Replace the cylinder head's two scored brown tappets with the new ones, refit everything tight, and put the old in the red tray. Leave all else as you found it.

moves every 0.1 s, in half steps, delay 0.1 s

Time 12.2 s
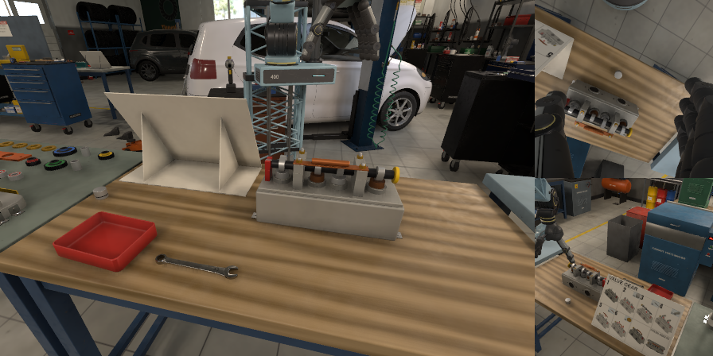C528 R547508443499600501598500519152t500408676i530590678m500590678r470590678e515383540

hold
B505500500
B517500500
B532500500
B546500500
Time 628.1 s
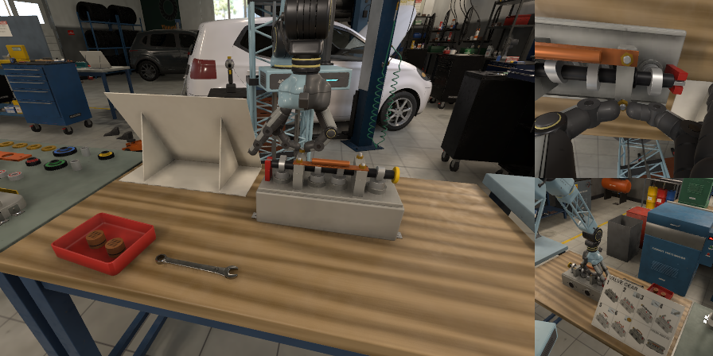C528 R519559396501600502404501527007t500483657i530614666m500513659r470613665e532402469

R499502498500594500500i500497502r500495504
R499502498500588500500t500505498i500494503m500492497r500495503
R499502498501558502500t500506497i500493504m500491496r500493504
Ri500493504r500493504
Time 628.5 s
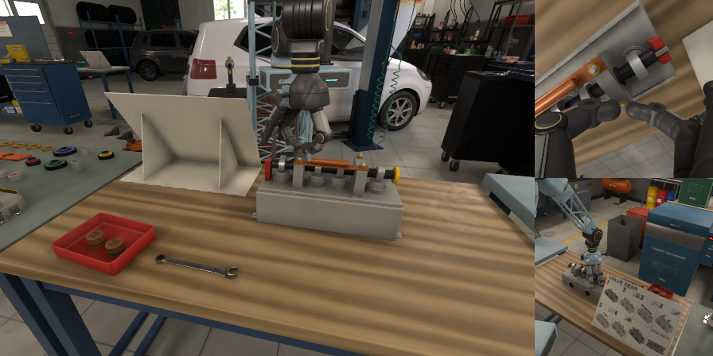C528 R520559396502600500439501579006t500484657i530607670m500513659r470606670e541404470

Ri500492504r500493504
R499504498500498500500i500492504r500494503
Rt500504498i500496502m500494497r500497502
Rt500501499i500503499m500498499r500501499
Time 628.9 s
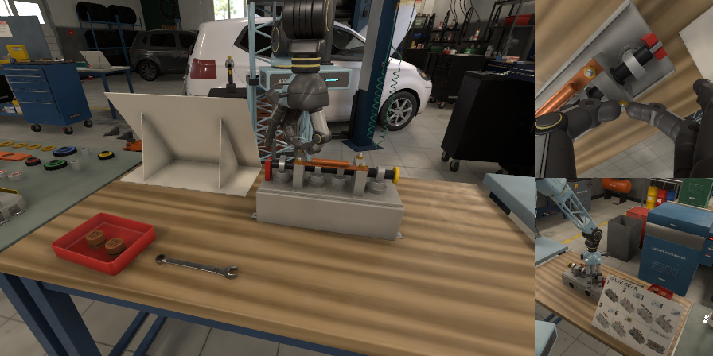C528 R520559396502600501443500582006t500484657i530598675m500513659r470598675e543404469

R499504498500496500500t500499500i500505497m500500501r500504498
R499504498500490500500i500504498m500501500
R499502498500480500500t500498500
R500502500500452500500m500502500
R500500500500422500500t500498500m500502500
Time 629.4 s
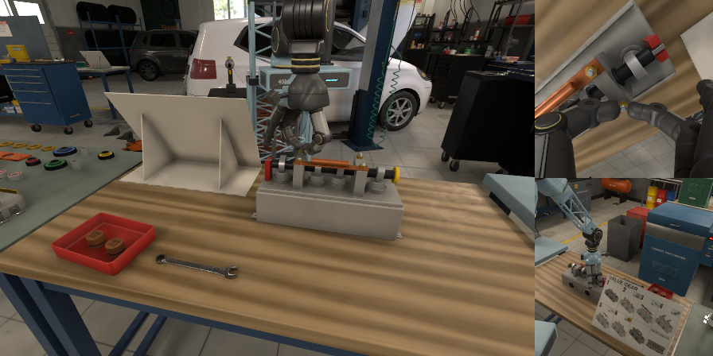C528 R520559395502600501439500580007t500483657i530603672m500514659r470601673e542404469

R500500500498408501500e453492501
R500500500498406501500
R500500500500406500500i500506496r500507496
R500498500500404500500i500512492m500501501r500513492
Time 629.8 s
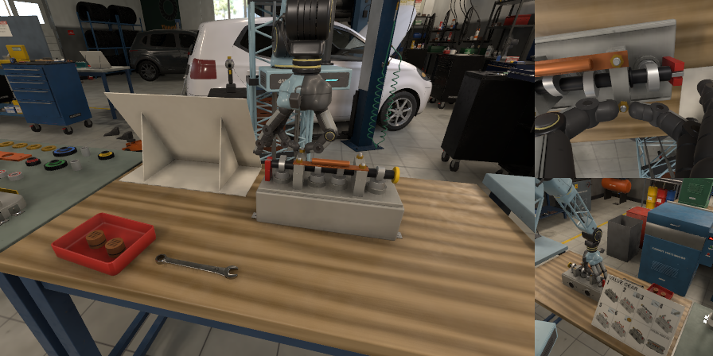C528 R520560395500600501404500529011t500481657i530603672m500516659r470601673e534403469

R500498500500406500500i500514491r500515490
R500498500500406500500i500512492r500514490
R500500500500406500500t500500501i500509493r500510492
R500500500500406500500i500506495r500507495
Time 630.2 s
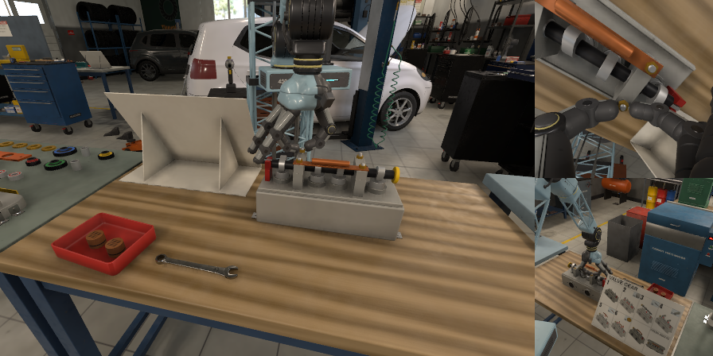C528 R519560395499600502404500471012t500481657i530616664m500517660r470615665e526402469

R500500503500406500500r500504497
R501498502500412500500i500502498
R500500500500444500500r500501499
Ri500501499
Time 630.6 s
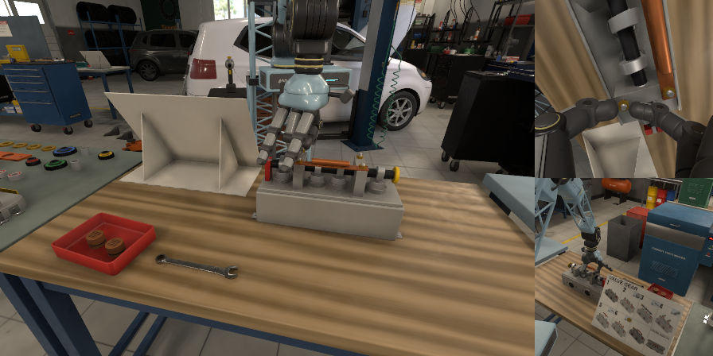C528 R520560395498600501450500413012t500481658i530624658m500517660r470624657e519402470

hold
hold
hold
hold
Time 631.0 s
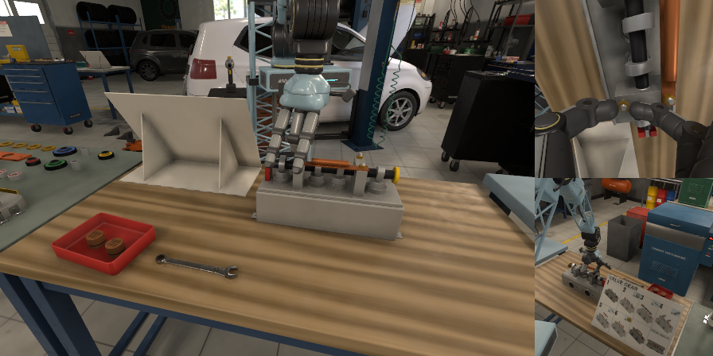C528 R520560395498600501458500409012t500481658i530625657m500517660r470625657e517402470

Rt500503500m500497500
Rt500502499i500499501m500497499r500499501
Rt500506497i500496504m500491495r500495504
R500500500500502500500t500502500i500499500m500498500r500500499
R500500500500506500500t500502499m500497499r500499500
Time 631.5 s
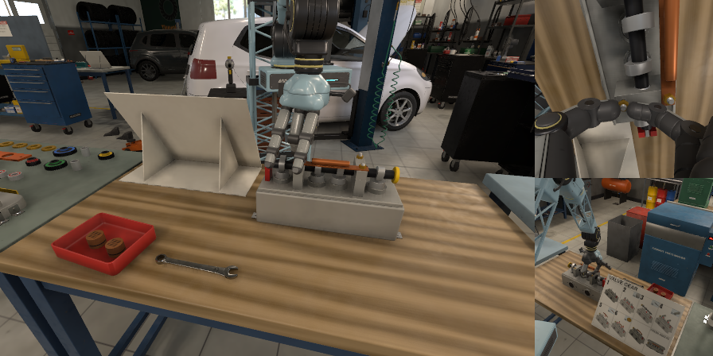C528 R520560395498600501458500409006t500484657i530623658m500513659r470622659e517402470

R500500500500516500500i500499500r500498502
R500502500500544500500i500500499m500496499r500498502
R500502500500574500500t500502499i500501499r500497503
R500502500502592499500r500495504e530500498
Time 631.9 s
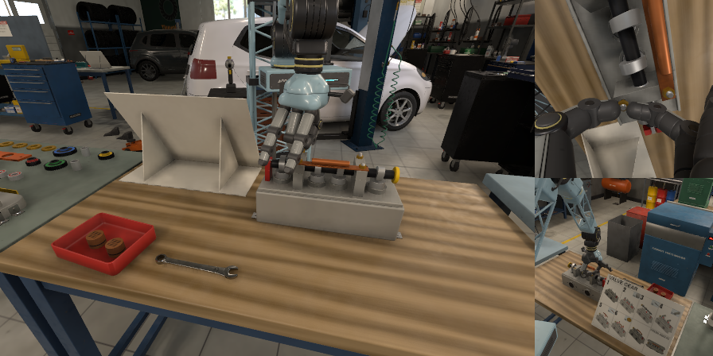C528 R519559395498600501440500420006t500484657i530616664m500513659r470621660e519402470

R500502500502596499500i500503498r500495504
R500502500500596500500r500495504
R500502500500596500500i500502498r500496503
R500502500500596500500
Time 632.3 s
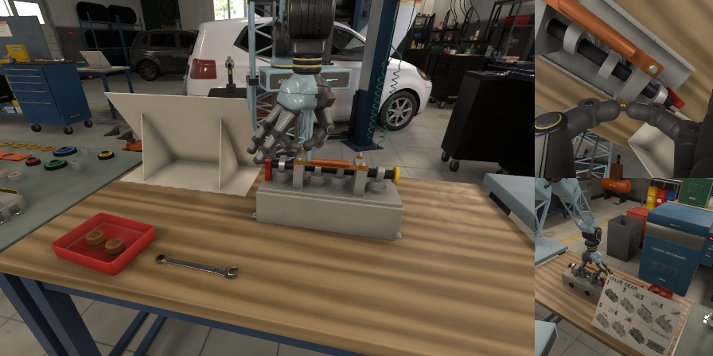C528 R519559395500600502403500476006t500483657i530618663m500513659r470615664e526402469

R500502500500596500500t500503499i500499501r500497502
R500504500500596500500i500495503m500496498r500496503
R500504500500596500500i500495504r500495503
R499504498502594499500i500496503m500495498r500494503
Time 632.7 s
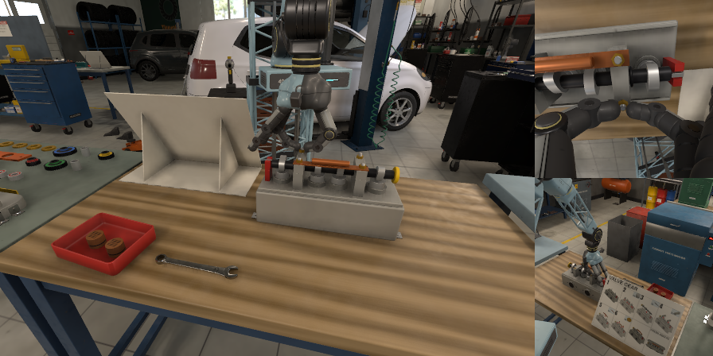C528 R520559396501600501410501543006t500483657i530614665m500513659r470611667e535403469

R499504498502588499500t500504498i500494504r500494503e534508497
R499504498501558502500i500496502r500496503
Ri500496502m500494497r500497502
Ri500495503m500493497r500496503
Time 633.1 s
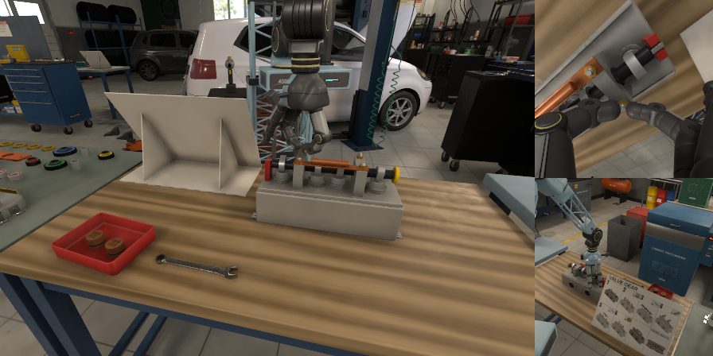C528 R520559396501600501442500581006t500484657i530609669m500513659r470605671e542404469

Rt500505498i500492504r500495503
Rt500504498i500495503m500494497r500497502
Rt500501499i500501499m500498499r500501499
R499504498500498500500t500499500i500506497m500501500r500503498
R499502498500492500500i500505497
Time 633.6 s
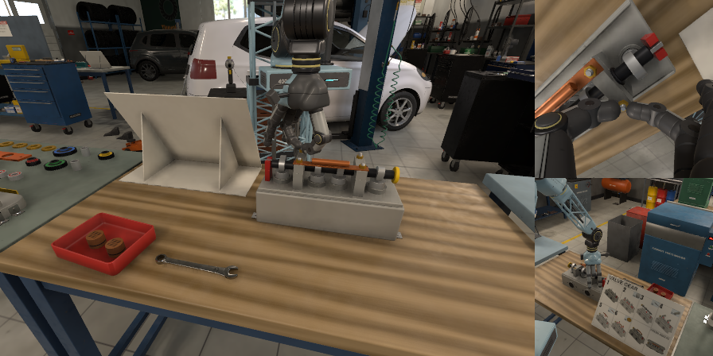C528 R520559396501600501442500581006t500484657i530603672m500513659r470601674e542404469

R499502498500482500500t500498500m500501500
R500502500500454500500m500501500
R500500500500424500500t500498500m500502500
R500500500500408500500
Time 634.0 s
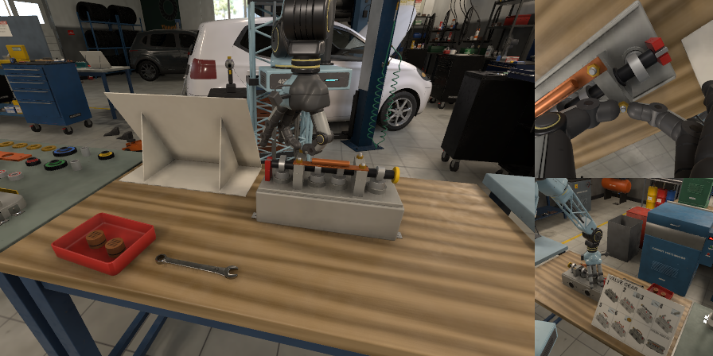C528 R519560395501600501430500571009t500482657i530608669m500514659r470603672e541404469

R500500500500404500500
R500500500500406500500i500503498r500504498
R500498500499406498500e452494502
R500498500499406498500i500506496m500500501r500508495
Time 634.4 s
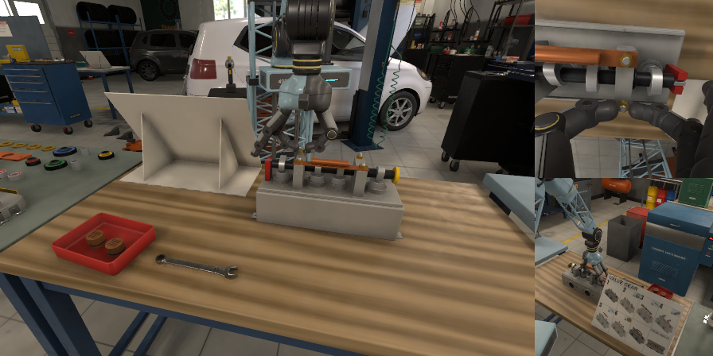C528 R520560395500600502401500512012t500481657i530608669m500516659r470605671e533403469

R500498500500406500500t500500501i500510493m500501501r500512492
R501500502500406500500i500510492r500513490
R500500500500406500500i500509493r500511492
R498500501500406500500r500507494
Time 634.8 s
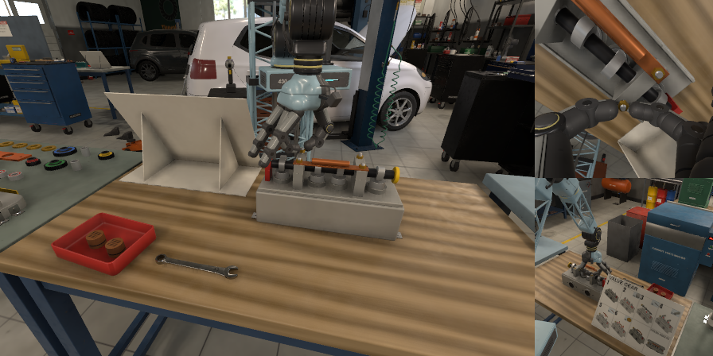C528 R520560395499600502415500447012t500481658i530618662m500517660r470617663e524402469

R500498500500412500500i500504497
R500500500500444500500r500502498
hold
Rr500501499
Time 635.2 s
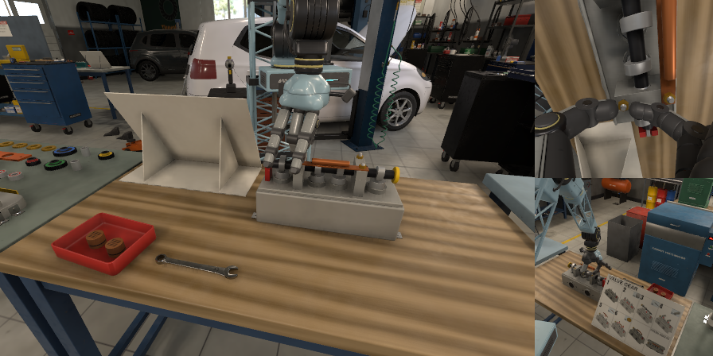C528 R519560395498600501458500409012t500481658i530624657m500517660r470624658e518402470

hold
Rt500502500m500499500
Rt500501500
Rt500503499i500498502m500495498r500498502
Rt500501500i500500499m500499500r500501500
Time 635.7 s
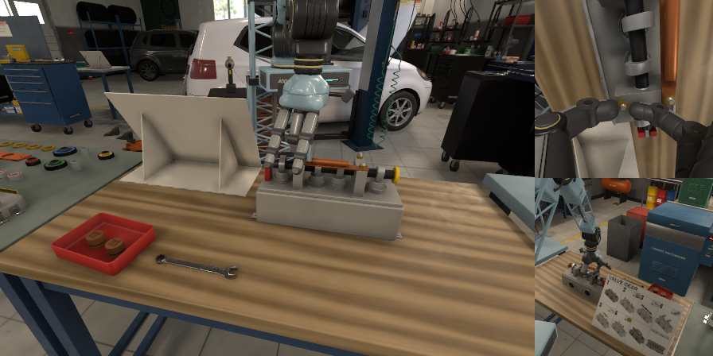C528 R519560395498600501459501409011t500482658i530625657m500516660r470624657e517402470

R500500500500502500500i500500499
R500500500500506500500t500502499i500498501m500497499r500497502
R500500500500516500500i500497503e498500501
R500500500500546500500t500503499i500498502m500496499r500498502
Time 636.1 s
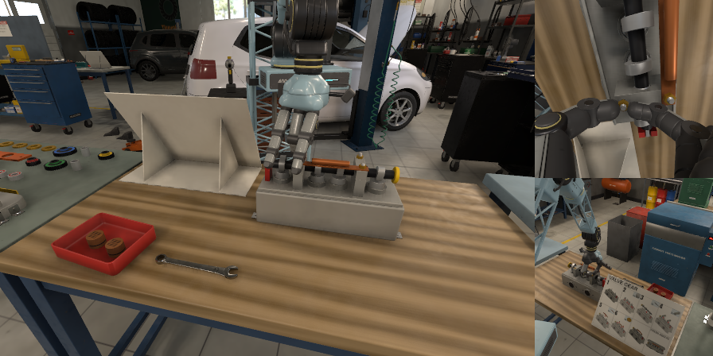C528 R519560395498600501458501409009t500483658i530623657m500515659r470624657e518402470

R500500500500576500500i500496503r500501499
R503500500500592500500i500495504m500497499r500502498
R502502499500594500500m500496499
R500502500500594500500i500497503r500497502
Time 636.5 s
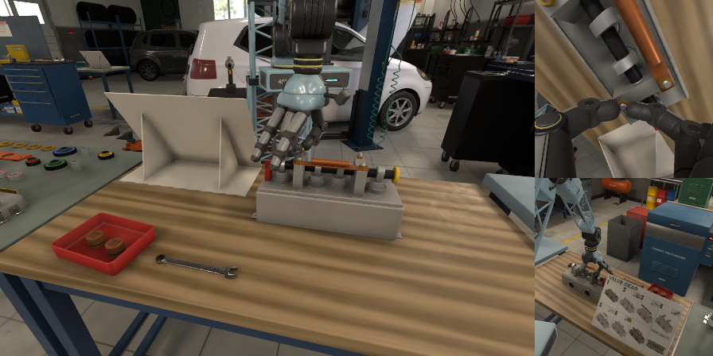C528 R519560395499600502421500438007t500483658i530619661m500513659r470619662e522402470

R500502500500594500500i500496503r500495504
R500502500500596500500t500503498i500496503m500496498r500494504
R500504500502596499500i500496503r500495503
R500504500502594499500i500497502r500496502
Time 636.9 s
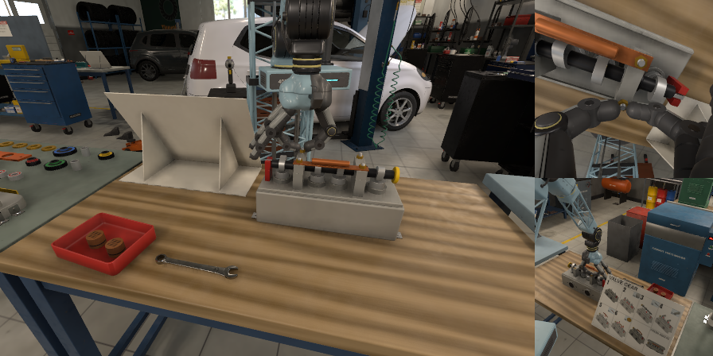C528 R519559396500600502400500502007t500483658i530614665m500513659r470615665e531402470

R499502498500594500500t500504498i500496502r500497502
R499502498501594502500i500495503m500495498r500496503e537506497
R499504498501588502500t500505498i500495503m500494497r500496503
R499504498500556500500i500495503m500493497r500494504
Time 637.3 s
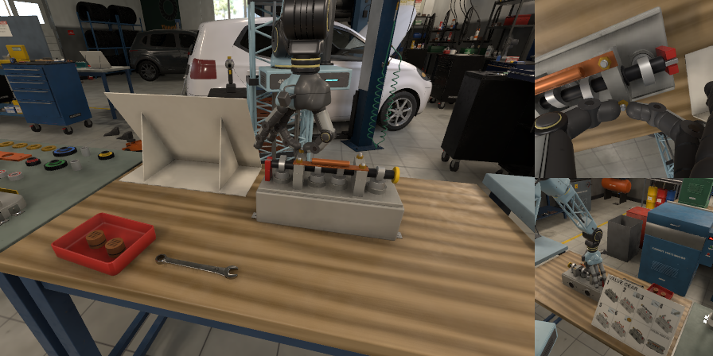C528 R520559396502600501423500564006t500484657i530609668m500513659r470610668e539403469

R500502500500522500500t500505498i500494504m500492497r500494504
Ri500494504m500491496r500493504
Rt500506497i500493504r500494503
Rt500504498i500496502m500493497r500497501
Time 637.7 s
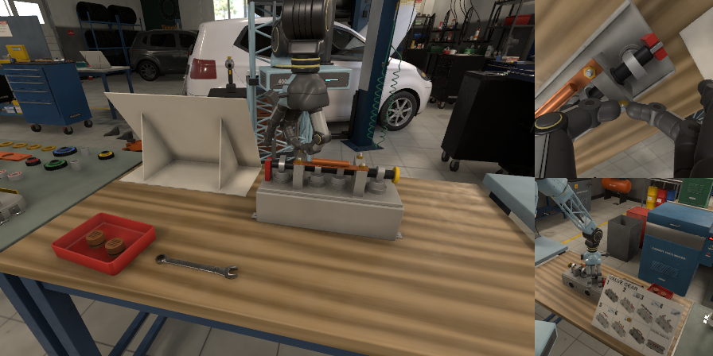C528 R520559396502600501442500582006t500484657i530603672m500513659r470603673e542404469

R499504498t500501499i500501499m500498499r500502499
Rt500499500i500504498m500501500r500504498
R499504498500492500500i500504498
R500502500500480500500t500498500m500501500
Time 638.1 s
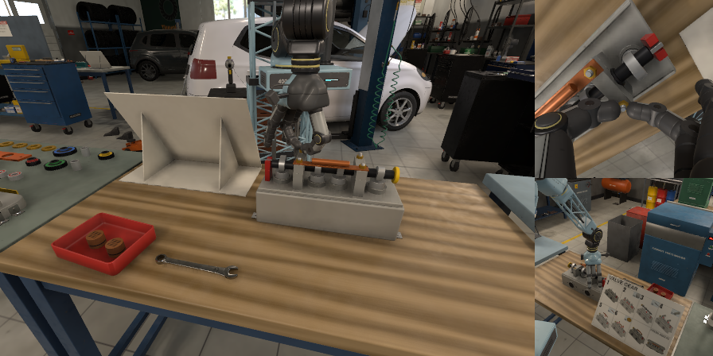C528 R520559395502600501442500582006t500484657i530601673m500513659r470602673e542404469

R500502500500452500500m500501500
R500500500500424500500t500498500m500502500
R500500500500408500500
R500500500500404500500
